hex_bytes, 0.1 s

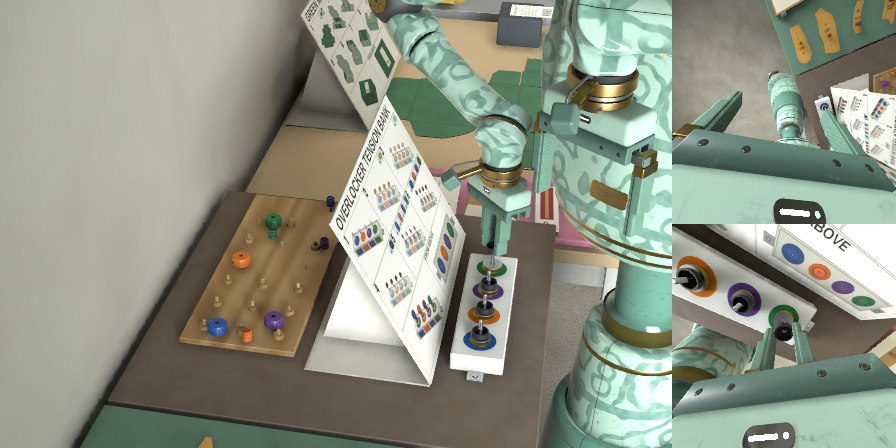R 254 1000 1541, 0 100 0, -48 0 88, 24. L 264 612 1025, 0 100 0, -66 0 75, 110. Base. Camera 1080, 0 53 85, 100 1 0

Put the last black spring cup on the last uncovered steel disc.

808802822800800800DD8800800800800800800000800800800
